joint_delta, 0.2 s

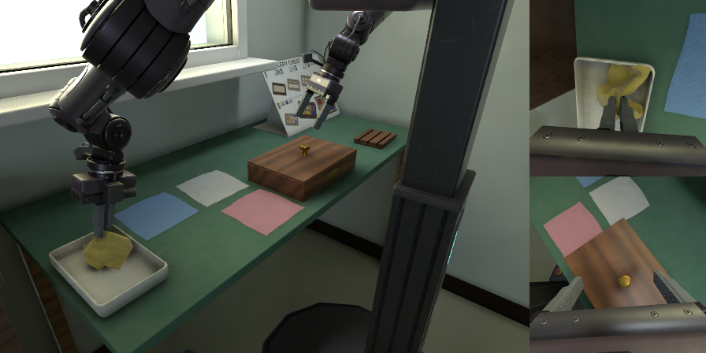R joints 11 80 -69 130 -16 -26 48, 275 -180 183, 27 38 -88, 82 -57 0, 110. L joints 17 44 -38 72 -59 -52 79, 423 393 62, 2 26 -96, -7 -96 -26, 6. Torso joints 889. Base. Camera -196 668 482, 53 -72 -45, -81 -59 0

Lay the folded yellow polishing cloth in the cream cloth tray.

L496503499502505502499499 B500500500
